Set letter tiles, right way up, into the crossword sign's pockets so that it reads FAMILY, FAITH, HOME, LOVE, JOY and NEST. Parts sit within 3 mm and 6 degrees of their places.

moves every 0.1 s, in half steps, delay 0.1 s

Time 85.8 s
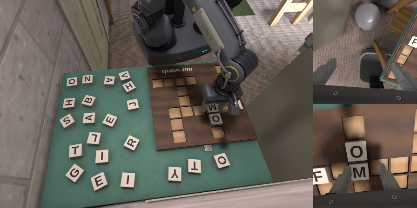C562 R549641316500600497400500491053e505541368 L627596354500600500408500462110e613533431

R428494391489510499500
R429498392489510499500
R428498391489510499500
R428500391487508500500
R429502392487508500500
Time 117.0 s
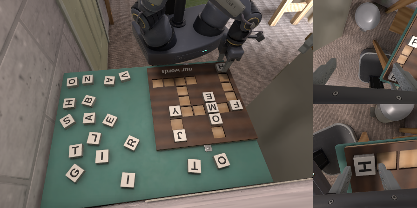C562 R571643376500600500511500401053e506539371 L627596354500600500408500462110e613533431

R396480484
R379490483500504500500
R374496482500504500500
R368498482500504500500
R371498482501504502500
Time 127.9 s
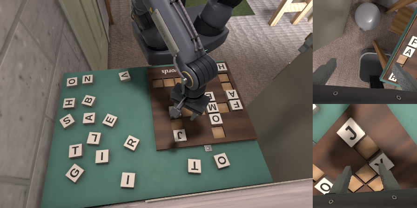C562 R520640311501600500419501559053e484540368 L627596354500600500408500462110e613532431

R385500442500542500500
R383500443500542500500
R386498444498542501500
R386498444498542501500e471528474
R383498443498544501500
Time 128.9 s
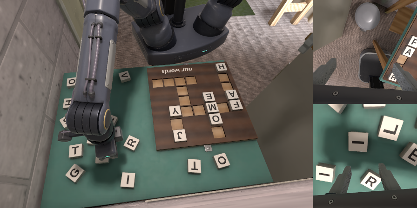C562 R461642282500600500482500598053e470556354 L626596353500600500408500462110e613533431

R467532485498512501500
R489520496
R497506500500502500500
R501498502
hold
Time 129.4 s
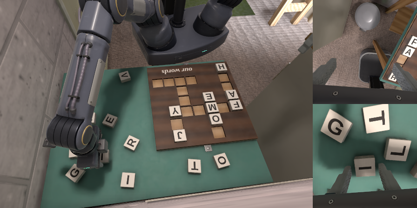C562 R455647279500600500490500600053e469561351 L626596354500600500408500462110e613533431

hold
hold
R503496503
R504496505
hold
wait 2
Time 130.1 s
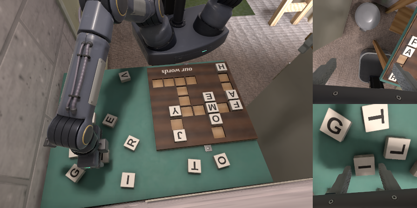C562 R455647279500600500490500600053e469560351 L626596353500600500408500462110e613533431

R501506502
R501516502
R500522503
R500518503497500500482
R500512503
R501504502
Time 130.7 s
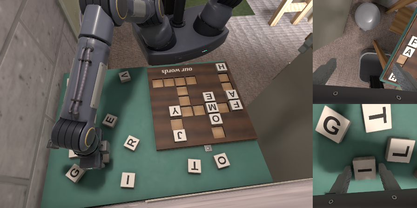C562 R455651279500600499490501600053e469561350 L626596353500600500408500462110e613533431

hold
hold
hold
R500498503500500500492
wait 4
R498500501
hold
hold
hold
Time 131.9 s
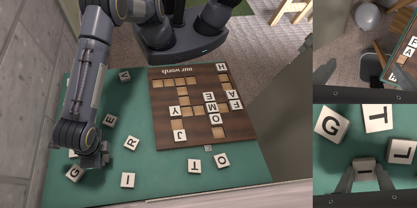C562 R455652279500600499490501600041e469562350 L627596354500600500408500462110e613533431

R500480503503500500500
R504458505
R518444509
R535442520
R567452538
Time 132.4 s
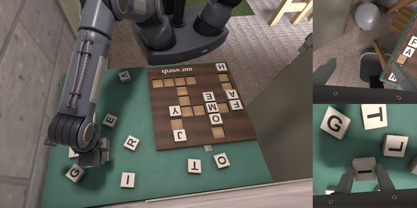C562 R458642281500600500490500600041e470557353 L626596353500600500408500462110e613533431

R594464552
R612480561
R615492561
R616498562e527466532
R616498562
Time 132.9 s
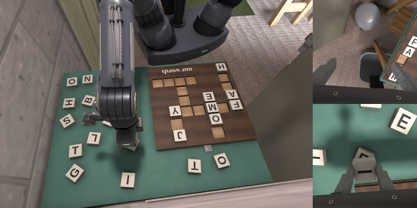C562 R486638295500600500490500600041e479543364 L627596354500600500408500462110e613533431

R616498562500498500500
R616498562
R616498562
R616498562
R615500564
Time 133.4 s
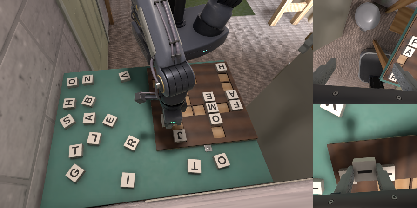C562 R517638310500600500489500599041e488538371 L627596354500600500408500462110e613533431

R613504562502498499500
R605510556
R588516547
R562522534
R535526520e521510488
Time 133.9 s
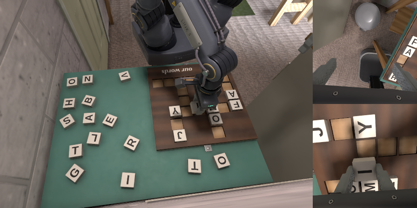C562 R542641323500600501488499599041e500538371 L627596354500600500408500462110e613533431

R512528508e510512484
R500526503
R498514501
R498504501
hold
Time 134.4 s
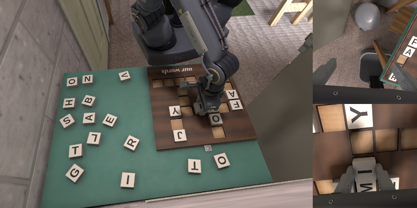C562 R543647324500600501488499599041e501539369 L627596354500600500408500462110e613533431

hold
hold
hold
R497498500
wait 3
R500502500
R500506500
R498510501
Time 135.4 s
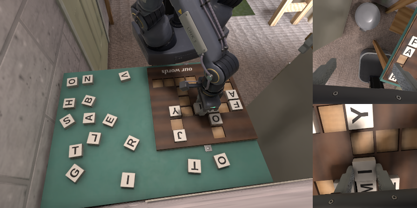C562 R543647324500600501488499599041e501540368 L627596354500600500408500462110e613533431

R498514501
hold
R500502503
hold
hold
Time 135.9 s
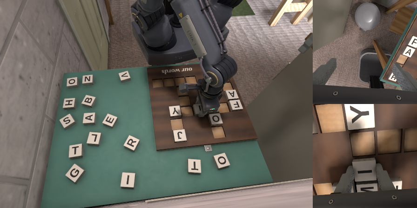C562 R543649324500600501488499599041e502540368 L627596354500600500408500462110e613533431

R498500501500498500512
hold
hold
hold
hold
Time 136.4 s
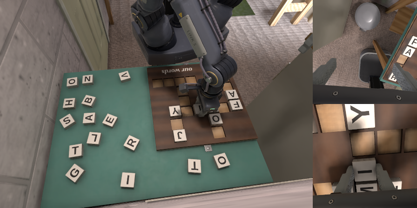C562 R543649324500600501488499599053e502540368 L627596354500600500408500462110e613533431

hold
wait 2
R500482503497500500500
R497466500
R482460497498502501500
R460466489500504500500
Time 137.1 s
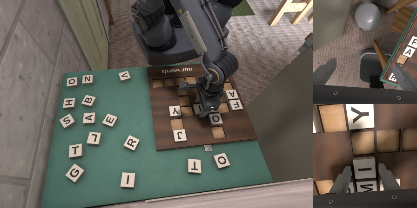C562 R543645323500600500488500599053e500538370 L627596354500600500408500462110e613533431

R425474479500504500500
R395482470500506500500
R377490464500506500500
R371496463500506500500
R367498462500508500500
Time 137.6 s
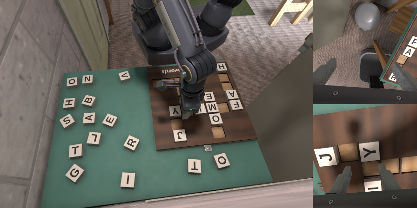C562 R519640316500600500492500600053e487536373 L627596354500600500408500462110e613533431

R370498462500508500500
R373498462500508500500
R370498462498506501500
R367498462498506501500
R373498462500508500500e462522479
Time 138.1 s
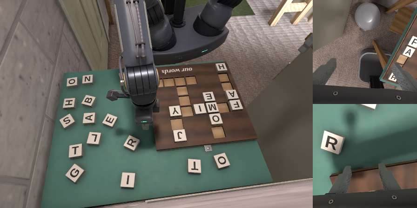C562 R485640306500600500499500600053e476539372 L627596353500600500408500462110e613533431

R370500462500508500500e461530472
R376504462500506500500e465534470
R384512466498506501500
R402520472498506501500
R432528481
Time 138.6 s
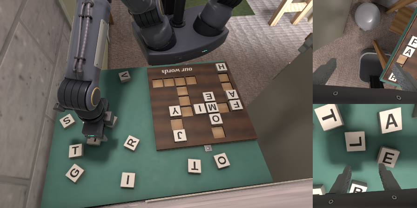C562 R453642297501600500505500600053e467547364 L626596353500600500408500462110e613533431

R461532491
R486522499
hold
R501498502500502500500
hold
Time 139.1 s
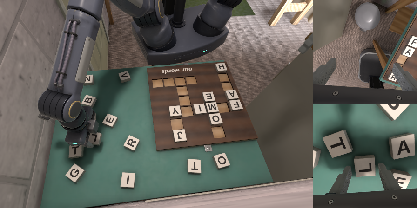C562 R445647295500600499506500600053e465551361 L626596353500600500408500462110e613533431

hold
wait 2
R503496503
hold
R503496503
hold
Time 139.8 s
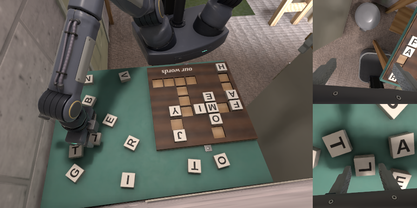C562 R446647295500600500507500600053e465551361 L626596353500600500408500462110e613533431

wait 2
R501506502
R500516503500500503500
R500520503
R501518502500500500482
R501512502
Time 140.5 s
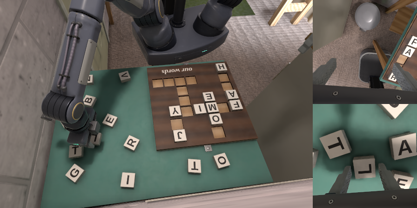C562 R446650295499600500507500600053e465552360 L626596353500600500408500462110e613533431

R500506503
R500502503
hold
hold
R500500503500500500492
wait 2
R500480503
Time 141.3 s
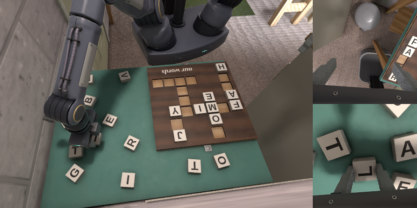C562 R446652295500600500507500600041e465553359 L627596354500600500408500462110e613533431

R503458503
R519444508
R541444515500498500500
R577452527500494500500
R609464537500494500500
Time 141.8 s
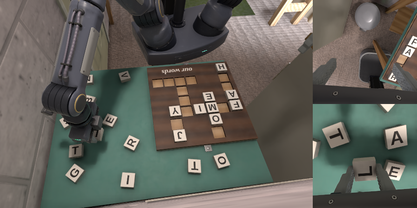C562 R454640297500600500505500600041e469545366 L626596353500600500408500462110e613533431

R628480545500492500500
R629492547500492500500
R633498546500492500500
R633498546500492500500
R631498545502492499500
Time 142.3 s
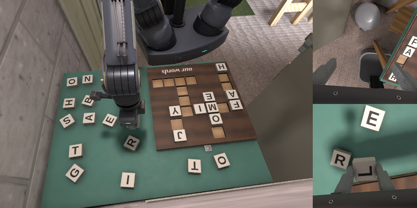C562 R487638308499600499498501600041e478537374 L627596354500600500408500462110e613533431

R635498547502490499500e531490506
R632500547500490500500e534494500
R631504545500492500500
R620510541502494499500
R599516535500494497500
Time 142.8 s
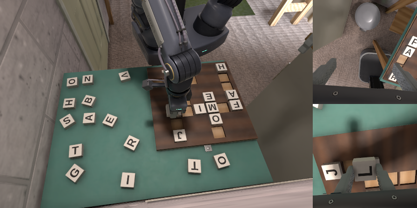C562 R521639319499600500491500600041e488535374 L627596354500600500408500462110e613533431

R568522527499494498500
R538526515
R515528506
R501526502
R496514501
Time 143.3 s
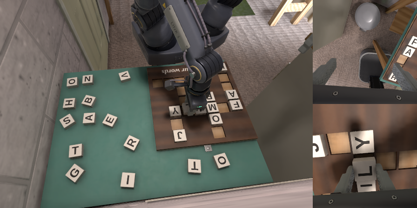C562 R532646322500600500488500599041e494537371 L627596354500600500408500462110e613533431

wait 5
R498500501
hold
hold
R498498501
hold
R498500501
R500502500
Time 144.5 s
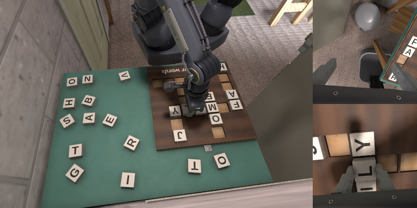C562 R531647322500600499488500599041e494538371 L627596354500600500408500462110e613533431

R501508502
R500512503
R500512503
R498506501
hold
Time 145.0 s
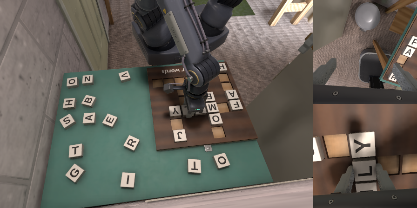C562 R531649322500600500488500599041e495538369 L627596354500600500408500462110e613533431

hold
R500498503500500500512
hold
hold
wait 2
R498500501
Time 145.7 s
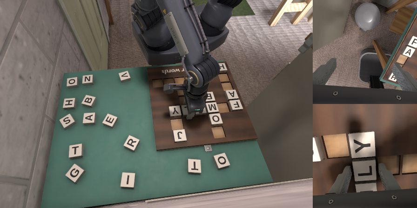C562 R531649322500600500488500599053e495538369 L627596354500600500408500462110e613533431

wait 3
R500482500
R497466503
R481460502
R458466503501500502500
R421474505501500504500
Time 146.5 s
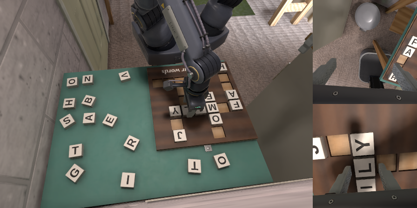C562 R529643322500600500488500599053e491536373 L627596354500600500408500462110e613533431

R390480508499500506500
R367486508498500507500
R366494510498500507500
R363498509499502508500
R361498511501502507500
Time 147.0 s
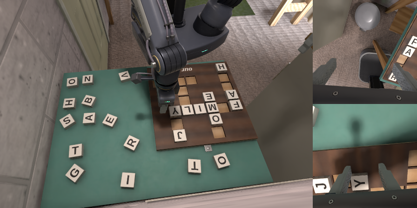C562 R499640324495600499488501599053e477532383 L627596354500600500408500462110e613533431

R361498511501500507500
R363498509499500508500
R363498509499500508500
R367498508499500508500
R363498509499502508500
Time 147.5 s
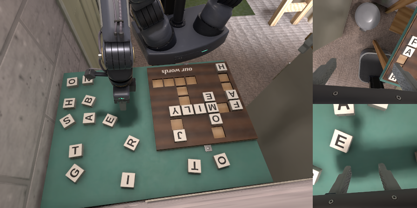C562 R463639327488599499489500599053e470532389 L627596354500600500408500462110e613533431

R366498510498502507500
R366500510498500507500
R367502508499500508500
R377510508499500508500
R395520508
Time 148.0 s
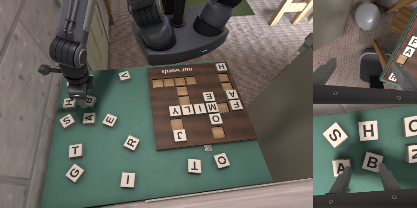C562 R427640329482598498490500599053e465535385 L627596354500600500408500462110e613533431

R430528506498500504500
R460532505
R487520503
hold
hold
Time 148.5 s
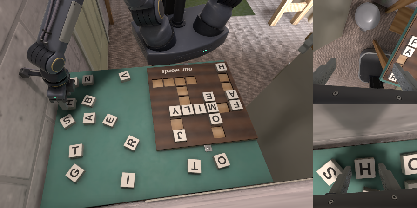C562 R414646330480598498490500599053e462539380 L626596353500600500408500462110e613533431

R501498502
R501500502
R501508502
R503514503
R503518503
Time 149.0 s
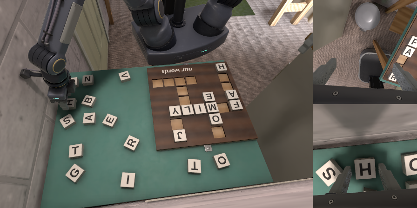C562 R414648330480598498490500599053e462539379 L626596353500600500408500462110e613533431

R501518502500502500482
R501512502
R498506501
R500502503e494502502
hold
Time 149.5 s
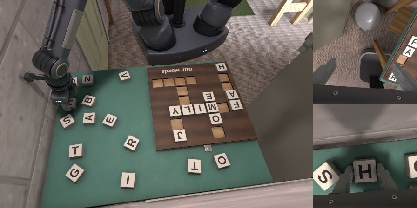C562 R414651330480598498490500600041e461540377 L626596353500600500408500462110e613533431

hold
hold
R501498502500500500492
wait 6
R501498504
hold
hold
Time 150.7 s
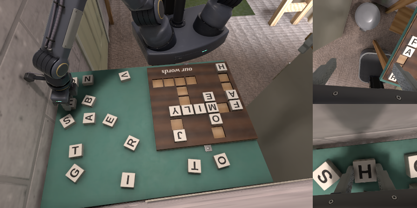C562 R414651331480598498490500600041e461540377 L626596353500600500408500462110e613533431

hold
R501478502
R504458502498498501500
R519444498498494501500
R542444494500488500500
R578452485500476500500
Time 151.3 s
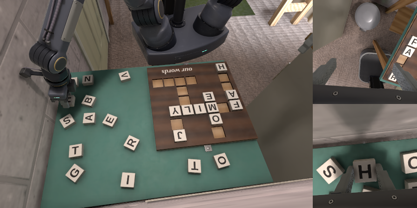C562 R417643330479598497488500599041e463536384 L626596354500600500408500462110e613533431

R610466479500464500500
R629482477500458500500
R633492476500458500500
R633498476500458500500
R636498476500458500500
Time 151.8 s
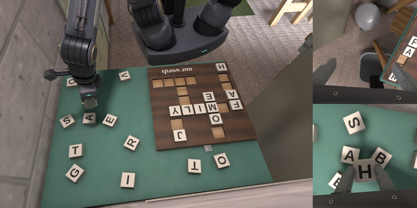C562 R447637323481598490456500590041e468532390 L627596354500600500408500462110e613533431

R636500476502458499500
R635500475500458497500
R635500475499458498500
R633498476500458500500
R636498476500458500500
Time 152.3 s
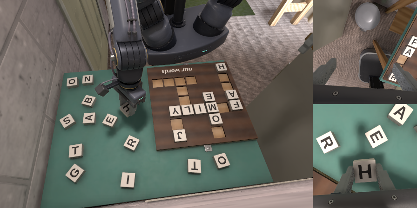C562 R482637316486598484425500567041e474532384 L627596353500600500408500462110e613533431

R636498476499456498500
R633498476499458498500
R635498475499458498500
R635500475500458500500
R635500475500456500500
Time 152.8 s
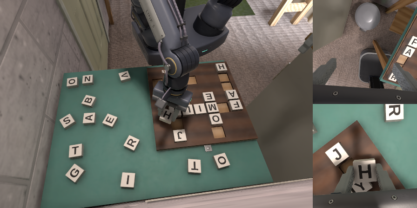C562 R517637309493598480406500533041e487536373 L627596354500600500408500462110e613533431

R633500476499458498500e552532450
R635502475499458498500
R619510477499462498500
R601516481499466498500
R568522488500476500500
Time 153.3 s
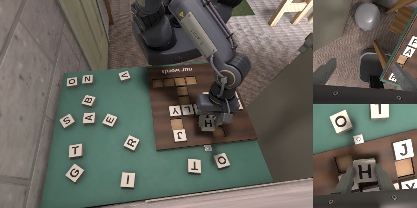C562 R551639302501598479400500497041e501546361 L627596354500600500408500462110e613533431

R536528494500488500500
R514528499499496498500
R503524500
R498514501
hold
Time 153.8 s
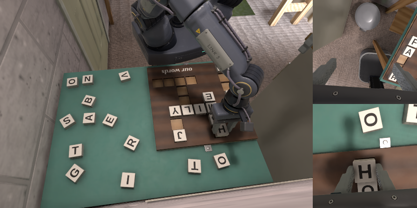C562 R559646300503598479401500488041e506550358 L627596354500600500408500462110e613533431

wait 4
R498498501
hold
R497498500
hold
R498498501
hold
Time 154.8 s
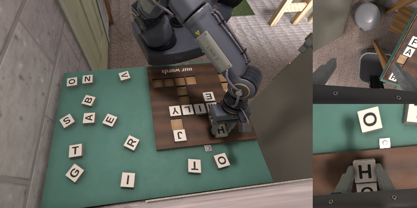C562 R558646300503598479401500489041e505550358 L627596354500600500408500462110e613533431

R500502503
R500506503
R498510504
R498512501
R498508501
hold
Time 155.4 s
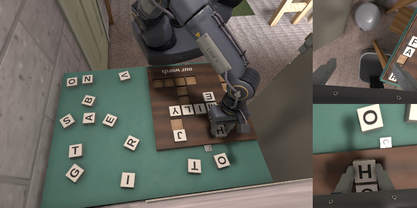C562 R558649300502598479401500489041e506550357 L627596354500600500408500462110e613533431

hold
hold
R498500501500500500512
hold
hold
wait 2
